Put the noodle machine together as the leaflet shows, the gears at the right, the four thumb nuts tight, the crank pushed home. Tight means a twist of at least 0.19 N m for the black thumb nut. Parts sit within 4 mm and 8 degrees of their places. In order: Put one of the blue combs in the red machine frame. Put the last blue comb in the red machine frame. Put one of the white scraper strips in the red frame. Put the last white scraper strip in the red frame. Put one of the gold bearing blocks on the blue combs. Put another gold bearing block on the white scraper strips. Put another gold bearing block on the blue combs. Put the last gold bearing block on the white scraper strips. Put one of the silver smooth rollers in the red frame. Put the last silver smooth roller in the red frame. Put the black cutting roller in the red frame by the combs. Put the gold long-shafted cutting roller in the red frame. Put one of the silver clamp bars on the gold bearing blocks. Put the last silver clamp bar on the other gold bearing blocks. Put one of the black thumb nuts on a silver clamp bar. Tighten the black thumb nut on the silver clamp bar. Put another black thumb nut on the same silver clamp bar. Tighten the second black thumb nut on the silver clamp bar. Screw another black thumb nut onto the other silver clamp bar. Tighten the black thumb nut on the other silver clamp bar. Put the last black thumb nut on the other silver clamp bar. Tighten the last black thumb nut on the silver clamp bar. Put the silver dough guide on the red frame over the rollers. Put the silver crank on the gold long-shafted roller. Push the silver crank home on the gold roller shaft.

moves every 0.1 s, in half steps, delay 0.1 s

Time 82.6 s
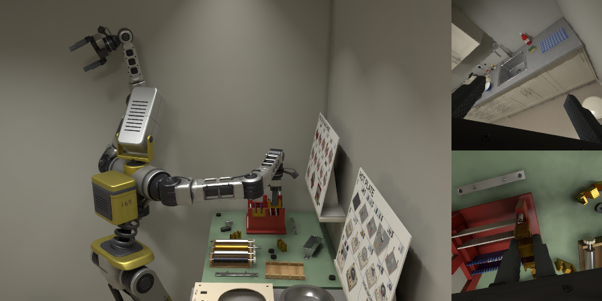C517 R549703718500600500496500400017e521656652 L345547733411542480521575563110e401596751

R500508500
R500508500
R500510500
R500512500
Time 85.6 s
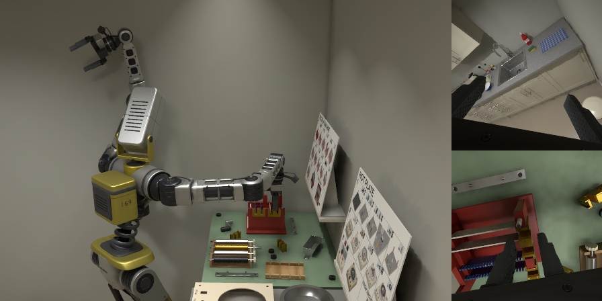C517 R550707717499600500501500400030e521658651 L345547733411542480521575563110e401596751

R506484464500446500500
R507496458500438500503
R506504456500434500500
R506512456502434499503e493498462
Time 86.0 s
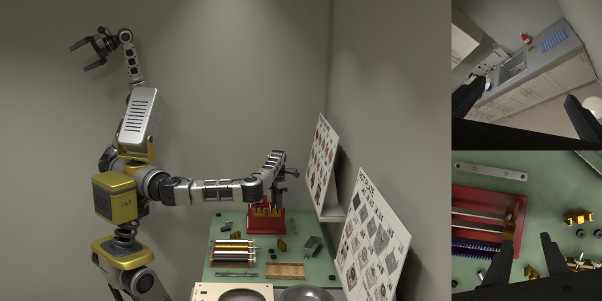C517 R551703709500600500540500408038e520657644 L345547733411542480521575563110e401596751

R506520456502434499500 Le502500499
R506524456500434500503
R505530457500434500500
R505534457500432500503
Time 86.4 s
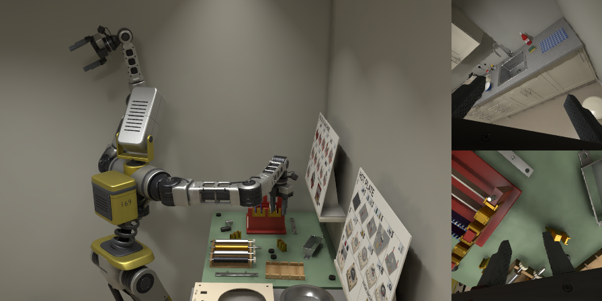C517 R552706699500600500579500439044e518657636 L345547733411542480521575563110e401596751

R505532455500432500500
R505532455500434500503
R505530457502434499500
R504530460500438500503
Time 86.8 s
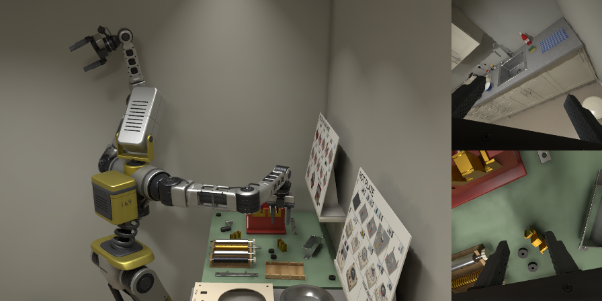C517 R553714690500600500599500486050e516661628 L345547733411542480521575563110e401596751

R503526463500444500500
R503520470500456500500
R503514482500472500500
R502508492500484500500
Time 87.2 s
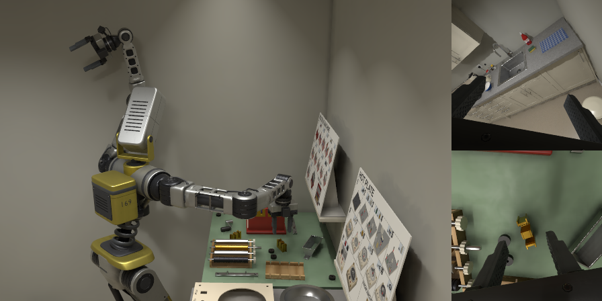C517 R554719682500600500596500528053e513662622 L345547733411542480521575563110e401596751

hold
R499500498
hold
hold
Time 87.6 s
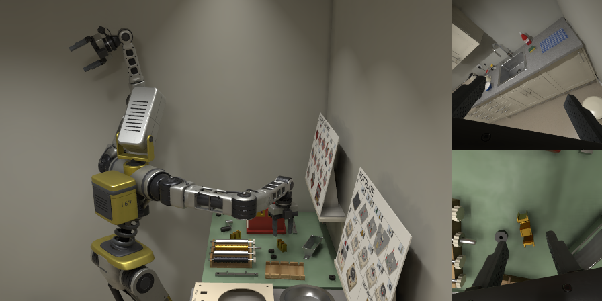C517 R554721680500600500594500535053e513663621 L345547733411542480521575563110e401596751

R500508500500500500491
R500518500500502500481
R498530501
R498540501
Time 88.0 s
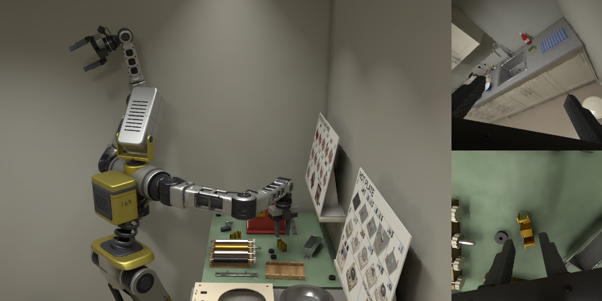C517 R554722680500600500594500534034e513663621 L345547733411542480521575563110e401596751

R500544500
R499542498
R500530500
R500520500
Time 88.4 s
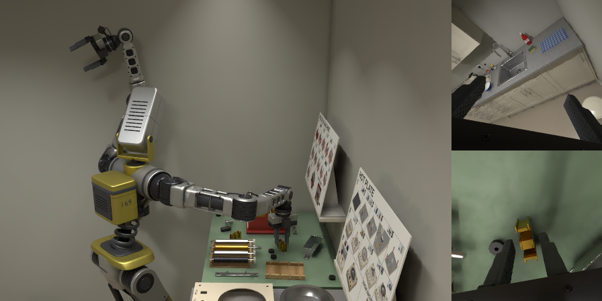C517 R554732680500600500594500534034e513665622 L345547733411542480521575563110e401596751

hold
hold
hold
R500500500500500500466
hold
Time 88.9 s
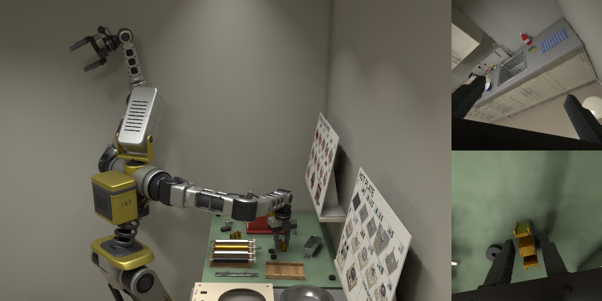C517 R554734680500600500594500534034e513666622 L345547733411542480521575563110e401596751

hold
hold
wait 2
R500494500
R499484503
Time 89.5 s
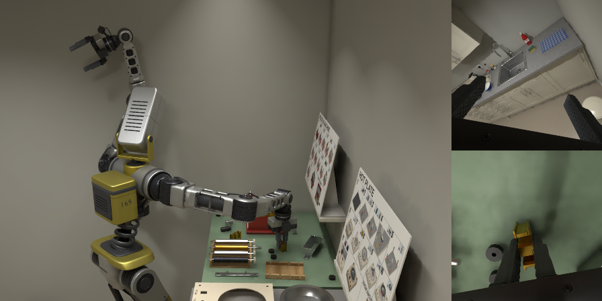C517 R554734680500600500594500534017e513666622 L345547733411542480521575563110e401596751

R498462515500494500500
R493442527500486500500
R487424548500478500500
R483412561500472500500e515478540
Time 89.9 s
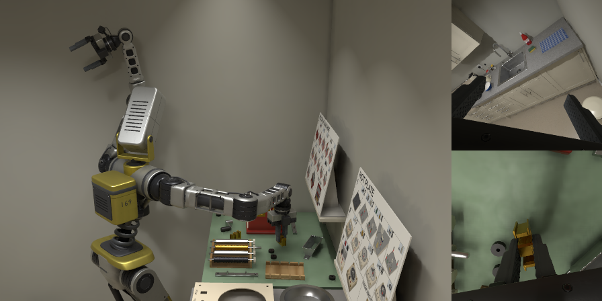C517 R553727683500600500592500539017e514664623 L345547733411542480521575563110e401596751

R481406572500468500500e517472548
R479410578500466500500e518472557
R476424584500462500500e518474569
R474440593500458500500e515474580
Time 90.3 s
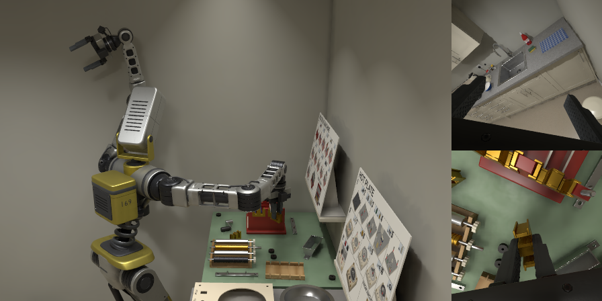C517 R549707699500600500580500560017e518659634 L345547733411542480521575563110e401596751

R472464604500454500500e512480589
R470482612500452500500e506486599
R470494616502448499500
R468498617502446499500
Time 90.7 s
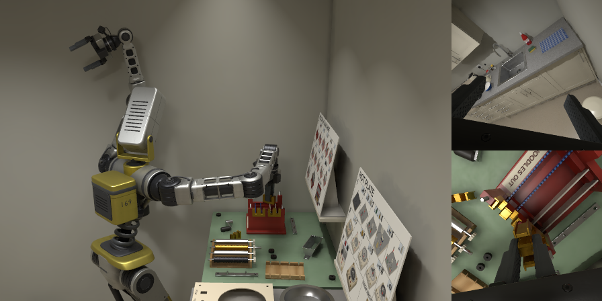C517 R543698721500600499555501583017e521654654 L345547733411542480521575563110e401596751

R467502616502448499500
R470504609502452499500
R478510588502462499500
R484514563502472499500
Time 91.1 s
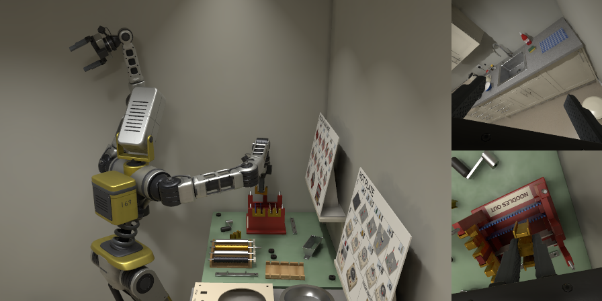C517 R536698747500600500518500598017e517653678 L345547733411542480521575563110e401596750

R491514536502484499500
R497512514500494500500
hold
hold
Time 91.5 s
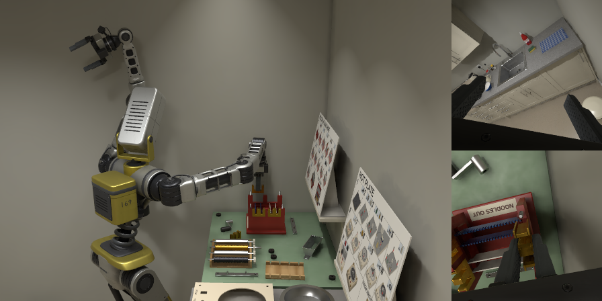C517 R534701756500600500504500600017e514655687 L345547733411542480521575563110e401596750

hold
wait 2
R500502500
R502504499
R502506499
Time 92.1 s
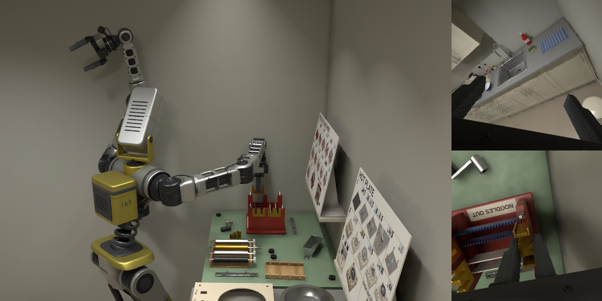C517 R534702756500600500504500600017e514655687 L345547733411542480521575563110e401596750

R502508499
R500510500
R500510500
R500508500
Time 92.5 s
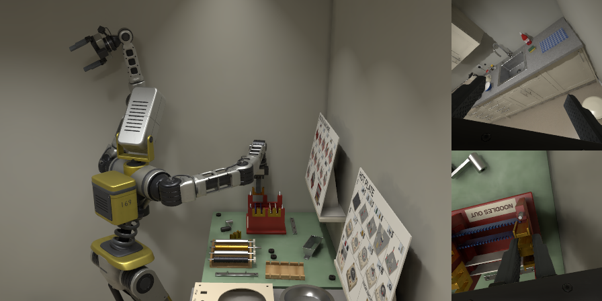C517 R534704756500600500504500600017e514656687 L345547733411542480521575563110e401596750

R500508500
R502510499
R502512499
R502510499
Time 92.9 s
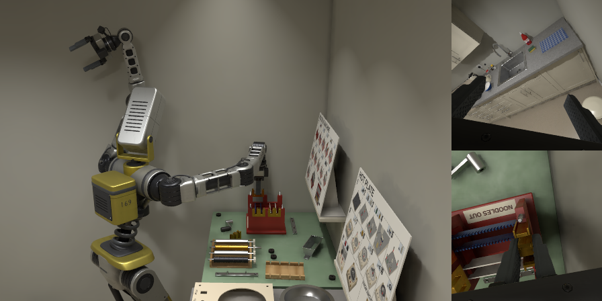C517 R534706756500600500504500600017e514657687 L345547733411542480521575563110e401596750

R502510499
R502510499
R502512499
R502510499
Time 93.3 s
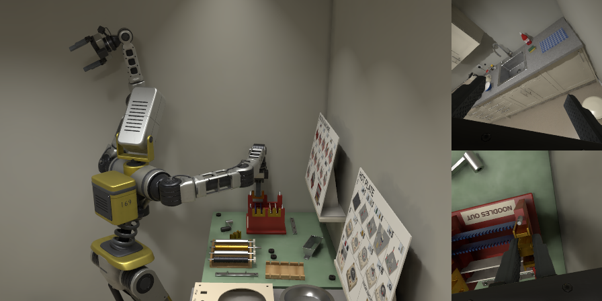C517 R534709756500600500504500600017e514658687 L345547733411542480521575563110e401596750

R502510499
R502510499
R502510499
R502510499
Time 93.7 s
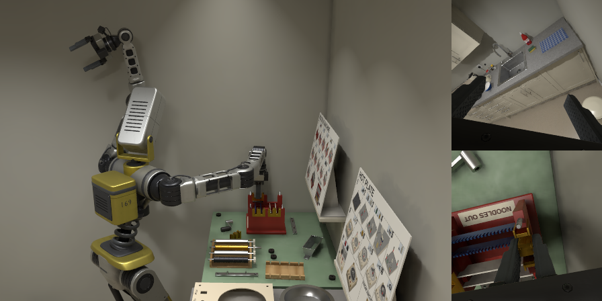C517 R534711756500600500504500600017e514659687 L345547733411542480521575563110e401596750

R502510499
R502508499
R502504499
R502502499
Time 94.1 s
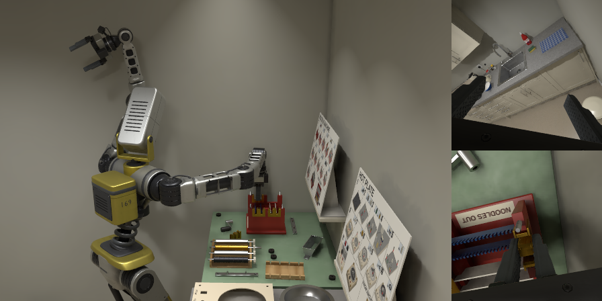C517 R534713756500600500504500600017e514660687 L345547733411542480521575563110e401596750

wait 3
R502500499500500500514
R502500499500500500513
hold
hold
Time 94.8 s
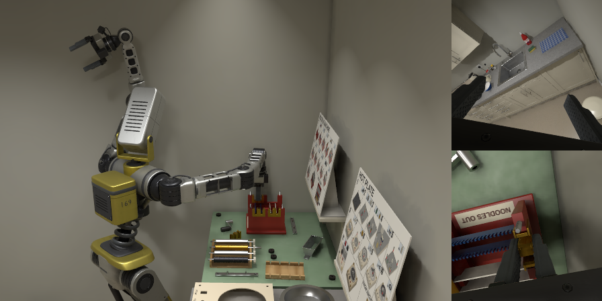C517 R534714756500600500504500600017e514661687 L345547733411542480521575563110e401596750

hold
hold
R500496500
R500490500
R500476500
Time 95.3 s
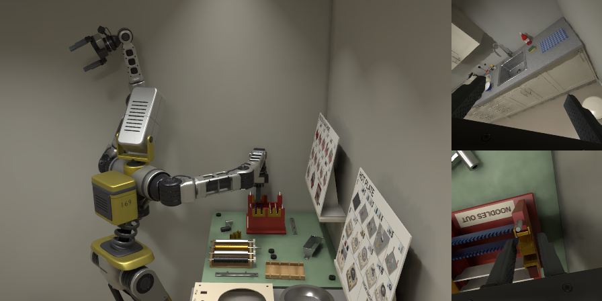C517 R534713756500600500504500600030e514661687 L345547733411542480521575563110e401596750

R497458499
R490446487502496499500
R480444467501492497500
R466454444500486496503
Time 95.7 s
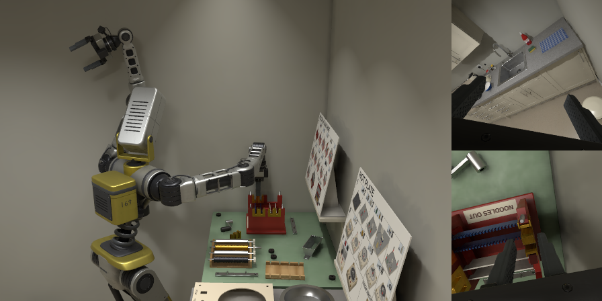C517 R533705755500600500503500600030e515657685 L345547733411542480521575563110e401596750

R451470422500480496500
R443486406499474494505
R441500398500470493500e516494395
R443518399502464492505e508504394
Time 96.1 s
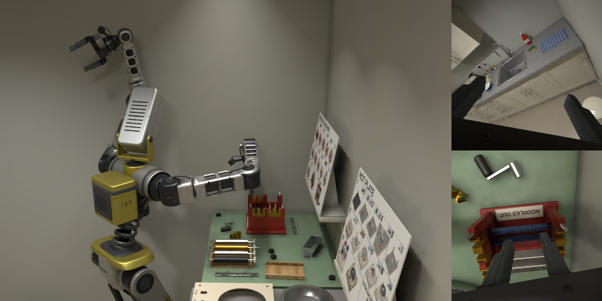C517 R523698739505600501488500599037e520654667 L345547733411542480521575563110e401596751

R450536402501458490500
R456554405503452489506
R463568408505444490500
R467572415507444489505
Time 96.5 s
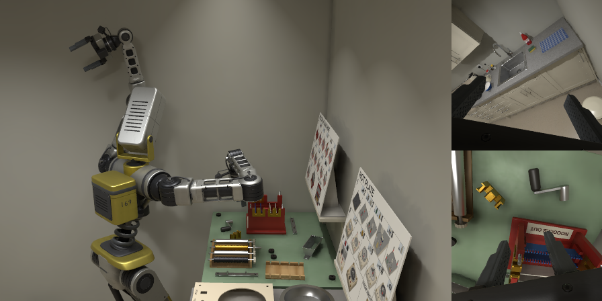C517 R512705717513599506458500591048e520657643 L345547733411542480521575563110e401596751

R470564427508452490500
R476550445508462493500
R484532463504476495500
R492516479501488497500
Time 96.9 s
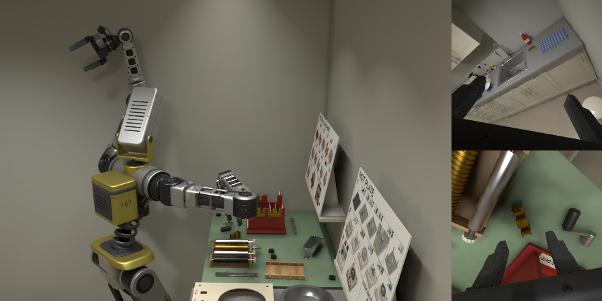C517 R506719701516597518428499569053e513663621 L345547733411542480521575563110e401596751

hold
R500502500
hold
hold
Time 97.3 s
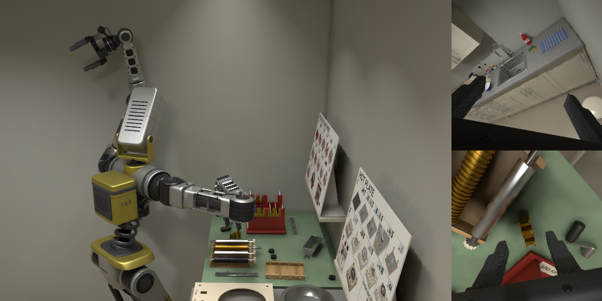C517 R504721699516597519424500565053e511664618 L345547733411542480521575563110e401596751

R501508502500500500492
R504518502500500500481
R506530506
R507540508
